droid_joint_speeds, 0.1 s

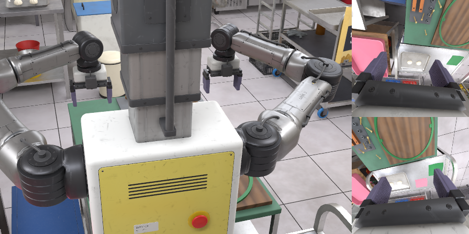R joints 97 55 -87 98 95 -98 44, 532 -320 1281, 0 0 -100, 0 -100 0, 94. L joints 98 31 -85 102 99 -97 71, 504 107 1295, 0 0 -100, 0 -100 0, 94. Torso joints 595. Base. Camera -786 158 1982, 84 -21 -51, -23 -97 1

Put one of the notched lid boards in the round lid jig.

[0.00, 0.02, 0.00, 0.01, 0.00, -0.01, -0.01, 0.00, -0.01, -0.01, 0.00, 0.01, 0.00, 0.01, 0.02, 0.00, 0.000, 0.088, -0.001, -0.28]
